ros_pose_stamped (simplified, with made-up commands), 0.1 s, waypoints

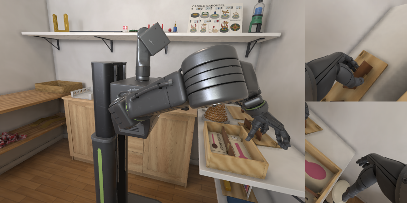R 531 -95 165, 0 0 -100, 100 0 0, 81, tips 13 -10 103, 18 89 104, 3 90 105, -11 90 102, -24 88 86. L 660 266 48, 0 0 -100, -99 14 0, 26, tips 13 -20 105, 18 -58 105, 3 -58 105, -10 -59 102, -23 -60 92. Base. Camera 268 -648 422, -24 93 -27, 97 26 4
right_pose: {position: {x: 0.5305, y: -0.0949, z: 0.1646}, orientation: {x: -0.707, y: -0.707, z: 0.001, w: 0.000}}
right_gripper: {position: 0.0806}
right_thumb: {thumb_x: 0.0125, thumb_y: -0.0104, thumb_z: 0.1033}
right_index: {index_x: 0.0177, index_y: 0.0890, index_z: 0.1043}
right_middle: {middle_x: 0.0033, middle_y: 0.0896, middle_z: 0.1053}
right_ring: {ring_x: -0.0105, ring_y: 0.0899, ring_z: 0.1022}
right_little: {little_x: -0.0237, little_y: 0.0878, little_z: 0.0858}
left_pose: {position: {x: 0.6597, y: 0.2663, z: 0.0479}, orientation: {x: -0.654, y: 0.757, z: -0.001, w: 0.001}}
left_gripper: {position: 0.0256}
left_thumb: {thumb_x: 0.0127, thumb_y: -0.0202, thumb_z: 0.1047}
left_index: {index_x: 0.0179, index_y: -0.0584, index_z: 0.1051}
left_middle: {middle_x: 0.0035, middle_y: -0.0584, middle_z: 0.1054}
left_ring: {ring_x: -0.0104, ring_y: -0.0589, ring_z: 0.1021}
left_little: {little_x: -0.0228, little_y: -0.0601, little_z: 0.0921}
base: {forward: 0.0000, left: 0.0000, turn_left: 0.000}

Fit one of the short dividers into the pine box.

right_pose: {position: {x: 0.5305, y: -0.0950, z: 0.1645}, orientation: {x: -0.707, y: -0.707, z: 0.001, w: 0.000}}
left_pose: {position: {x: 0.6597, y: 0.2664, z: 0.0478}, orientation: {x: -0.654, y: 0.756, z: -0.001, w: 0.000}}
left_gripper: {position: 0.0129}
left_thumb: {thumb_x: 0.0127, thumb_y: -0.0284, thumb_z: 0.1048}
left_index: {index_x: 0.0179, index_y: -0.0534, index_z: 0.1051}
left_middle: {middle_x: 0.0035, middle_y: -0.0520, middle_z: 0.1054}
left_ring: {ring_x: -0.0104, ring_y: -0.0524, ring_z: 0.1021}
left_little: {little_x: -0.0228, little_y: -0.0545, little_z: 0.0921}
base: {forward: 0.0000, left: -0.0001, turn_left: 0.000}
